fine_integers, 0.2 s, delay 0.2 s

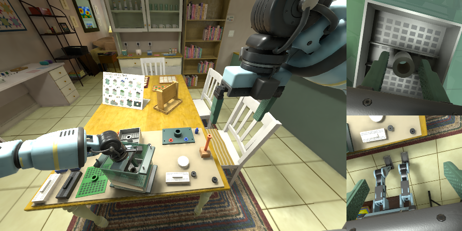R 388 -191 429, 0 0 -100, 0 -100 0, 110. L 458 158 67, -5 -23 -97, -98 22 0, 44. Base. Camera 172 -8 619, 78 -7 -62, -9 -100 0
38823,-19098,42948,-31378,-4,24,11000,45768,15791,6705,18406,-23041,2159,4408,0,0,0

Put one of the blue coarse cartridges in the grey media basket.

38824,-19097,42966,-31378,-3,20,11000,45777,15785,8908,18422,-23036,2158,4408,-9,10,0
